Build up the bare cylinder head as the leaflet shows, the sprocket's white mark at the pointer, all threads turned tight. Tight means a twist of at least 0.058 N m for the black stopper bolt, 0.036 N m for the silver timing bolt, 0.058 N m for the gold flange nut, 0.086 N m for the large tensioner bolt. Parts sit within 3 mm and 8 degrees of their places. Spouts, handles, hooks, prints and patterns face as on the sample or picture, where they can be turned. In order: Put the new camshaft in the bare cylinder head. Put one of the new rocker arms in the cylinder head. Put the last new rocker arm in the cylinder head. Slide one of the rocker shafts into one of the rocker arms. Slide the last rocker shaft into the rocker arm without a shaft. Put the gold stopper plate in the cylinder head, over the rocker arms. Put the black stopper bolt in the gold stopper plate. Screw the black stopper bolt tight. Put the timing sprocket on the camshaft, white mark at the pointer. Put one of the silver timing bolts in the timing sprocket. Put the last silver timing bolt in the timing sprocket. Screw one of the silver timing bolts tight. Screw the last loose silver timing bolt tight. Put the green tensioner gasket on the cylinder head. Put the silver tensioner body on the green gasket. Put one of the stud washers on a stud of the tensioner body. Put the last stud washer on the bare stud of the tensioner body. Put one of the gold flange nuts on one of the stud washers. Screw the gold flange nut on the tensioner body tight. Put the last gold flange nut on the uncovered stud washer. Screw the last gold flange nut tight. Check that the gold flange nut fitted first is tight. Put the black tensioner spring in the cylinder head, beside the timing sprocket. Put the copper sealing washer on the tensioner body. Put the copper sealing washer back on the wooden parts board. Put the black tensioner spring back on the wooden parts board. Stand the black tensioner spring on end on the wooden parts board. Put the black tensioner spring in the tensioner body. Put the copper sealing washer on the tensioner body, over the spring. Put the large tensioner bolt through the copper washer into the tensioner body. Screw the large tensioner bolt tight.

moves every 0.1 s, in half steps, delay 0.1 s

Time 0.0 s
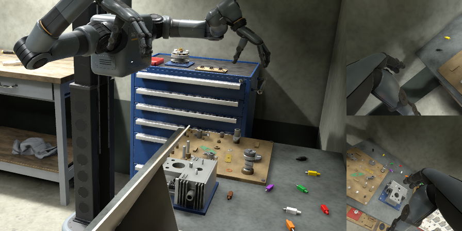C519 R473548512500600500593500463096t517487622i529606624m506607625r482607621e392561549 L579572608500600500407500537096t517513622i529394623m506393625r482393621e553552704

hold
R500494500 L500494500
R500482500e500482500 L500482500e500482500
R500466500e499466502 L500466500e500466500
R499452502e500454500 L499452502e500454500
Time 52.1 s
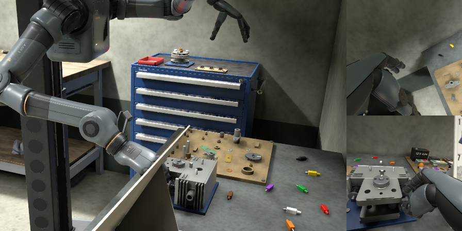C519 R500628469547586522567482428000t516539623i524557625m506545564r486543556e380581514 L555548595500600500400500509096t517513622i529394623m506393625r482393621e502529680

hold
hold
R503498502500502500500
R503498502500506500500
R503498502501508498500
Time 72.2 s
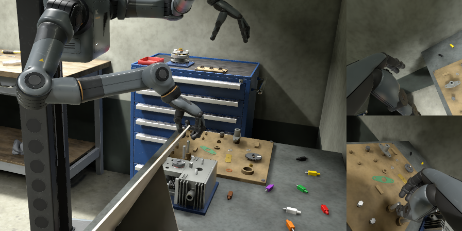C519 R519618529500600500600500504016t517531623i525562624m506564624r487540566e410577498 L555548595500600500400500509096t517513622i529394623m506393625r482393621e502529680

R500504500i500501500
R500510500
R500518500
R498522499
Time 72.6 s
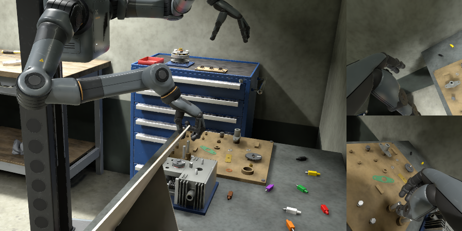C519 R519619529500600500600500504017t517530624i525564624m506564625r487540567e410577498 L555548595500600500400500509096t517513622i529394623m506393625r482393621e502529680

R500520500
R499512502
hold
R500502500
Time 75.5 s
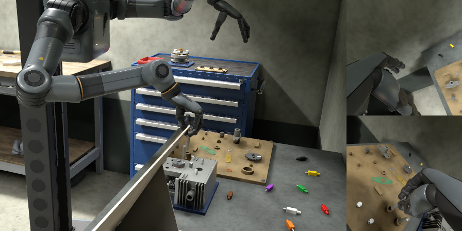C519 R519615529500600500600500505000t517540622i524558624m506553624r487542557e410576497 L555548595500600500400500509096t517513622i529394623m506393625r482393621e502529680

R489440460500486500500
R482440438500482500500
R478450421499482502500
R475466411499482502500
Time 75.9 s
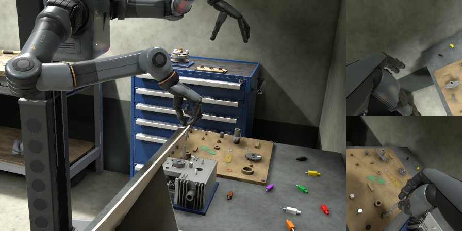C519 R516603519500600500599500516000t517540622i524558624m506553624r487542557e407567492 L555548595500600500400500509096t517513622i529394623m506393625r482393621e502529680

R474478406500480500500
R474488406500480500500
R474496406500482500500
R477508418500484500500
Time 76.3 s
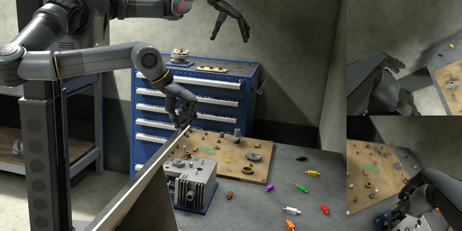C519 R511599499500600500596500529000t517540622i524558624m506553624r487542557e400559489 L555548595500600500400500509096t517513622i529394623m506393625r482393621e502529680

R481520433499486502500
R489522460499490502500
R495516482
R498510496
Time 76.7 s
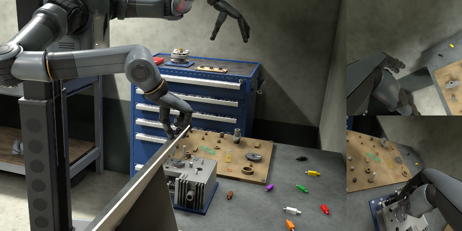C519 R507603487500600500593500538000t517540622i524558624m506553624r487542557e398559489 L555548595500600500400500509096t517513622i529394623m506393625r482393621e502529680

hold
hold
hold
R500500500
R500502500
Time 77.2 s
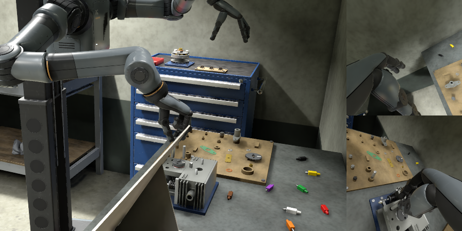C519 R507603486500600500593500538000t517540622i524558624m506553624r487542557e398559490 L555548595500600500400500509096t517513622i529394623m506393625r482393621e502529680

R500504500
R500504500
R500504500
R500504500
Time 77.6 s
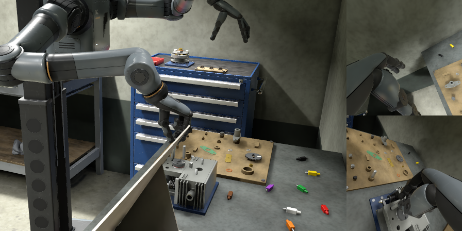C519 R507604486500600500593500538000t517540622i524558624m506553624r487542557e398559490 L555548595500600500400500509096t517513622i529394623m506393625r482393621e502529680

R502504501
hold
R500502500
R500502500
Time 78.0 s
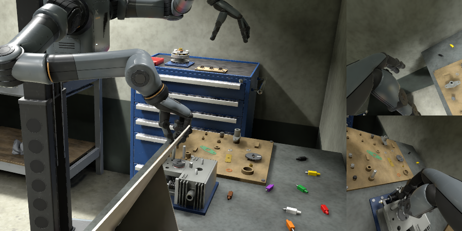C519 R507605486500600500593500538000t517540622i524558624m506553624r487542557e398559490 L555548595500600500400500509096t517513622i529394623m506393625r482393621e502529680

R500504500
hold
R498502499
R498504499
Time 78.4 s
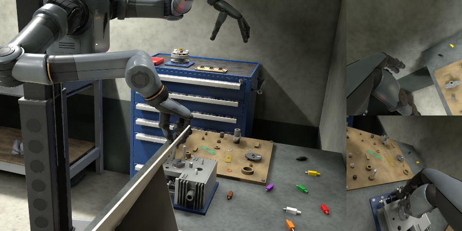C519 R507606486500600500593500538000t517540622i524558624m506553624r487542557e398560490 L555548595500600500400500509096t517513622i529394623m506393625r482393621e502529680

R498504499
R498504499i499493498r500501499
hold
hold
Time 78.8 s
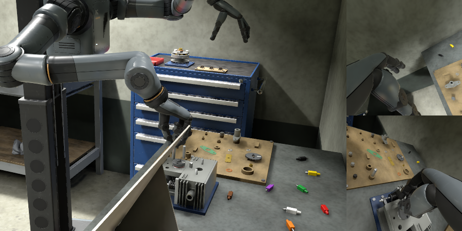C519 R507607486500600500593500538000t517540623i524558624m506553624r486543557e398560490 L555548595500600500400500509096t517513622i529394623m506393625r482393621e502529680

hold
R498502499
R498506499
R498512499
R498514499
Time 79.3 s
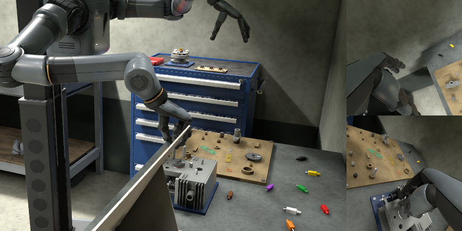C519 R507608486500600500593500538000t517540623i524558625m506553624r486543556e398560490 L555548595500600500400500509096t517513622i529394623m506393625r482393621e502529680

R498518499
R500522500
R500524500
R500526500
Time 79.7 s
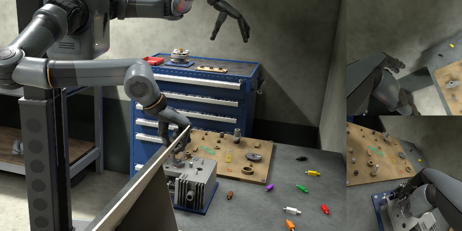C519 R507612486500600500593500538000t517540623i524558625m506553624r486543556e398561491 L555548595500600500400500509096t517513622i529394623m506393625r482393621e502529680

R499524502
R500516500
Rt502506498m500499500
Rt501504499i500494498m500501501
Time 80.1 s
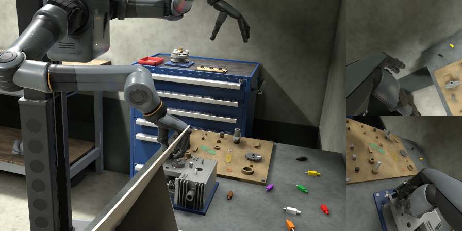C519 R507616486500600500593500538000t517540623i524558624m506553623r486543556e398563491 L555548595500600500400500509096t517513622i529394623m506393625r482393621e502529680

hold
hold
Ri500495498
hold
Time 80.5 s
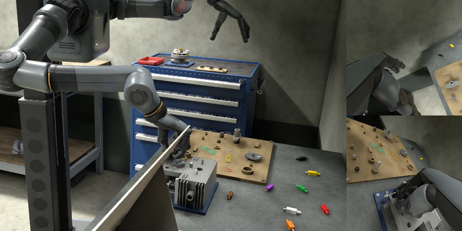C519 R507616486500600500593500538000t517539623i524557624m506554624r486543556e398563491 L555548595500600500400500509096t517513622i529394623m506393625r482393621e502529680

Rt501503499i500498499
Rt501500500i500500501
Rt500499500i500501500m500501500
Rt500498500i500501500m500502500
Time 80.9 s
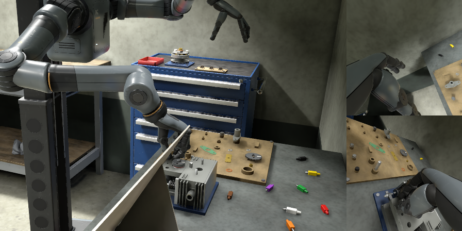C519 R507616486500600500593500538001t517538623i525559625m506554624r486543556e398563491 L555548595500600500400500509096t517513622i529394623m506393625r482393621e502529680

Rt500498500i500502499m500503500
Rt500497500i500503500m500504500
hold
Ri500501500m500503500
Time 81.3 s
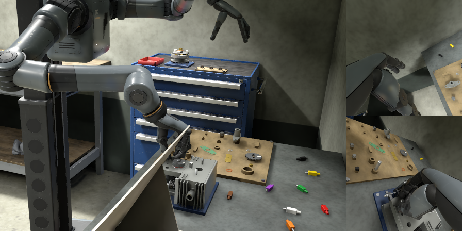C519 R507616486500600500593500538007t517536623i525561625m506557624r486543556e398563491 L555548595500600500400500509096t517513622i529394623m506393625r482393621e502529680

R500496500i500499500
R500488500
R500478500
R499470502
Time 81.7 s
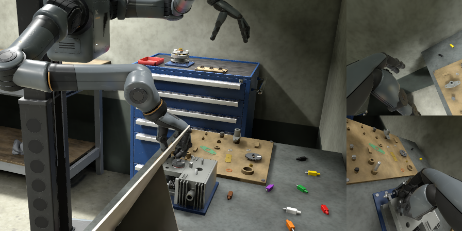C519 R507615485500600500593500538009t517535623i525561625m506559624r486543556e398563491 L555548595500600500400500509096t517513622i529394623m506393625r482393621e502529680

R499474502t500499500m500501500r500498504
Rr500499505
R500496500t500499500r500499505
Rt500499500r500499506
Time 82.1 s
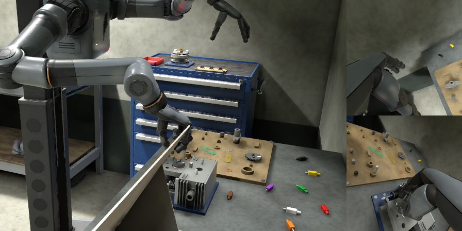C519 R507611486500600500593500538010t517534623i525561625m506560624r487542560e398561491 L555548595500600500400500509096t517513622i529394623m506393625r482393621e502529680

hold
R502502501r500499504
R505502503
R509506504
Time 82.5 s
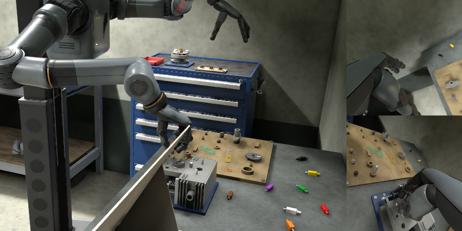C519 R507611486500600500593500538011t517533623i525561625m506560624r487540566e398561491 L555548595500600500400500509096t517513622i529394623m506393625r482393621e502529680

R515510506
R515512506
R512512504
R508512503
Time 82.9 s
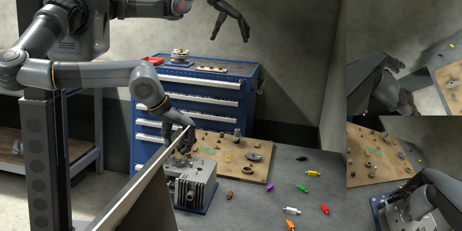C519 R510613487500600500593500538011t517533623i525561625m506560624r487540567e401562490 L555548595500600500400500509096t517513622i529394623m506393625r482393621e502529680

R503510502
R499510502
R497510500
R500510500
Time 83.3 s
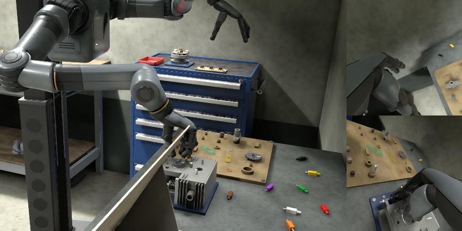C519 R510615487500600500593500538011t517533623i525561625m506560624r487540567e402563491 L555548595500600500400500509096t517513622i529394623m506393625r482393621e502529680

R500508500
hold
hold
hold
R500496500
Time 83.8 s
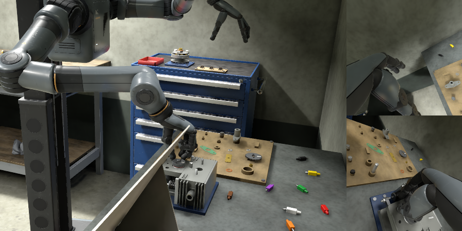C519 R510616487500600500593500538011t517533623i525561625m506560624r487540567e402564491 L555548595500600500400500509096t517513622i529394623m506393625r482393621e502529680

R500490500
R500482500
R499476502
R499476502
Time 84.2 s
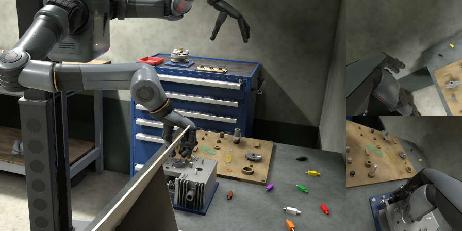C519 R510614487500600500593500538011t517533623i525561625m506560624r487540567e402563491 L555548595500600500400500509096t517513622i529394623m506393625r482393621e502529680

R500482500
hold
hold
hold
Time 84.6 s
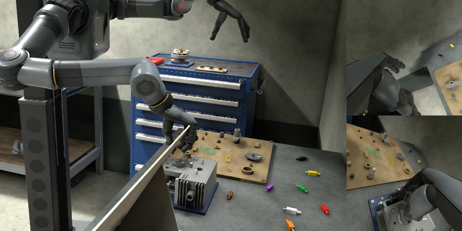C519 R510611487500600500593500538011t517533623i525561625m506560624r487540567e401562490 L555548595500600500400500509096t517513622i529394623m506393625r482393621e502529680

R499492504500502500500
R502484511500506500500t500497500i500503500m500504500
R505478531500518500500
R507478552500530500500
R510488573500540500500
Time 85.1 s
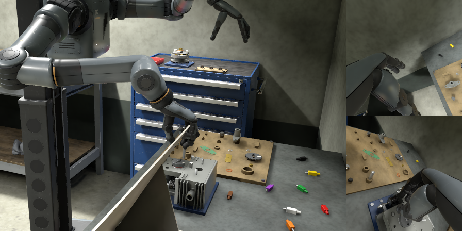C519 R511608490500600500595500532015t517531623i525563625m506563624r487540567e401561490 L555548595500600500400500509096t517513622i529394623m506393625r482393621e502529680

R514500588500548500500
R516514592500552500500
R516526585500552500500
R513538568501546498500
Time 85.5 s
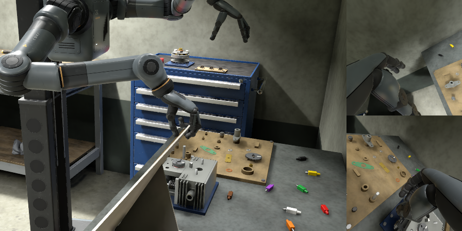C519 R514608507499600500600501499017t517530623i525564625m506564624r487540567e401567493 L555548595500600500400500509096t517513622i529394623m506393625r482393621e502529680

R509546550501538498500
R505538528498524499500
R502526511498512499500
hold
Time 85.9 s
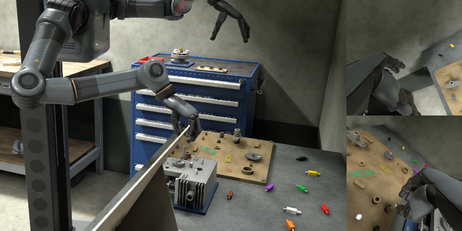C519 R516616519500600500596500471017t517530623i525564625m506564624r487540567e406578500 L555548596500600500400500509096t517513622i529394623m506393625r482393621e502529680

R499504502
R500500500
hold
R500500500
R498504499
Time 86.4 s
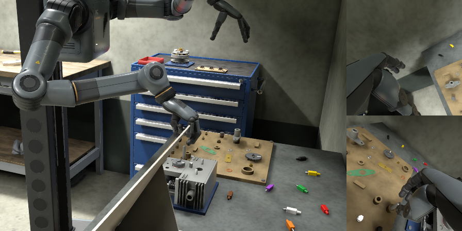C519 R516618519500600500595500470017t517530623i525564625m506564624r487540567e406579500 L555548595500600500400500509096t517513622i529394623m506393625r482393621e502529680

R498510499
R500518500
R500524500
R500520500
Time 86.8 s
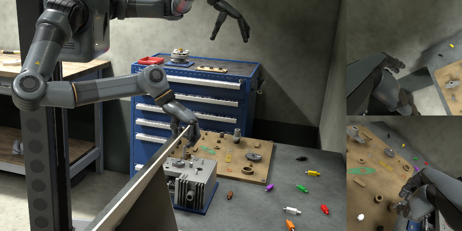C519 R516621519500600500595500470017t517530623i525564625m506564624r487540567e406580501 L555548595500600500400500509096t517513622i529394623m506393625r482393621e502529680

R499512502
hold
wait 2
Rt500503501i500495500m500496501
hold
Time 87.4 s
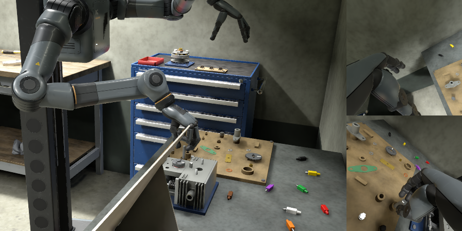C519 R516623519500600500595500470017t517530623i525564625m506564624r487540567e405581502 L555548595500600500400500509096t517513622i529394623m506393625r482393621e502529680

Rt500504500i499495500m500495500
Rt500506500i499495500m500494500
Ri499495500m500494500
Rt500505500i499494500m500494500
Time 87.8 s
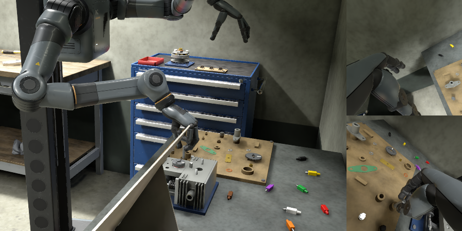C519 R516623519500600500595500470007t517535624i524558625m506558625r487540567e405581502 L555548595500600500400500509096t517513622i529394623m506393625r482393621e502529680

Rt500502499i500498499m500499499
Rt500506498i500497498m500498498r500500499
Rt501510496i500496498m500496497r500500497
Rt501512496i500495498m500495497
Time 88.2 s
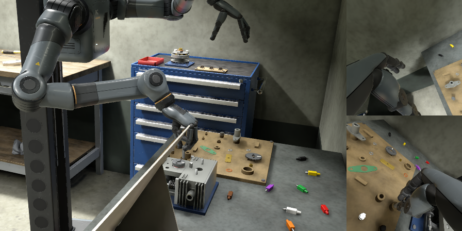C519 R516623519500600500595500470002t517537624i524555625m506556625r487540566e405581502 L555548595500600500400500509096t517513622i529394623m506393625r482393621e502529680

R500498500r500500497
R500494500t501510497m500495498r500500497
R500486500r500500497
R500476500m500494498r500500497
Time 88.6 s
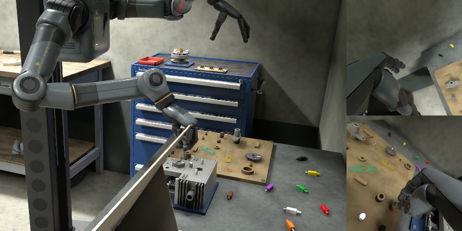C519 R516622519500600500595500470000t517539623i524554624m506556624r487540562e405580502 L555548595500600500400500509096t517513622i529394623m506393625r482393621e502529680

R500472500
R500474500t501509497r500501497
R500482500
R500490500
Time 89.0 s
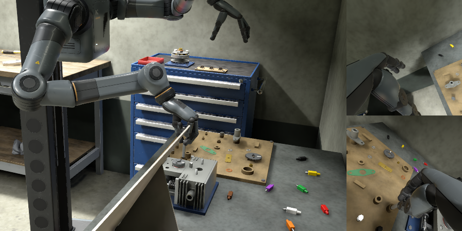C519 R516617519500600500595500470000t517539623i524554624m506555625r487541559e406579501 L555548595500600500400500509096t517513622i529394623m506393625r482393621e502529680

Rr500501499
hold
hold
R498488499502504501500
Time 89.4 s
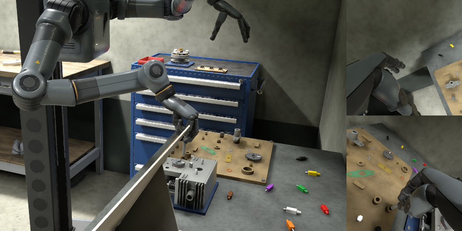C519 R516616519500600500595500470000t517539623i524554624m506555625r487542557e406579500 L555548595500600500400500509096t517513622i529394623m506393625r482393621e502529680

R497474493502510501500
R495454477500520500500
R488440458500528500500
R482440436500534500500
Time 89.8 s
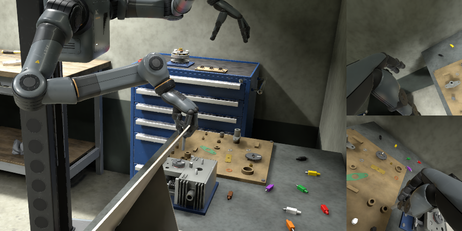C519 R515609515500600500592500460000t517539623i524554624m506555625r487542557e407579500 L555548595500600500400500509096t517513622i529394623m506393625r482393621e502529680

R476452419500536500500
R474466408500538500500
R474478401499538502500
R474488401499538502500
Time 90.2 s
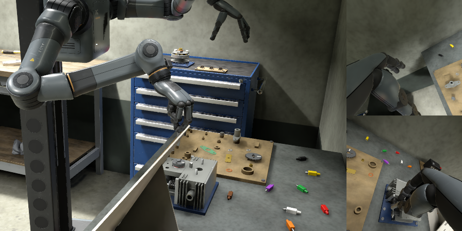C519 R510600498500600501578500437000t517539623i524554624m506555625r487542557e405578500 L555548595500600500400500509096t517513622i529394623m506393625r482393621e502529680

R475496404499538502500
R477508415498534499500
R482518431498528499500e492498501
R488522458497518500500
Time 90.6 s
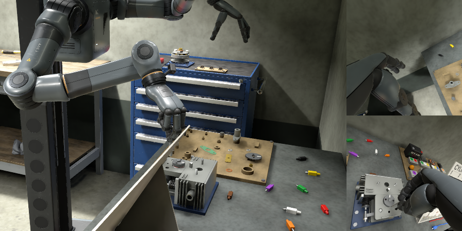C519 R505600478500600501558501419000t517539623i524554624m506555625r487542557e403578500 L555548595500600500400500509096t517513622i529394623m506393625r482393621e502529680

R495518482499510502500
R498510496
hold
hold
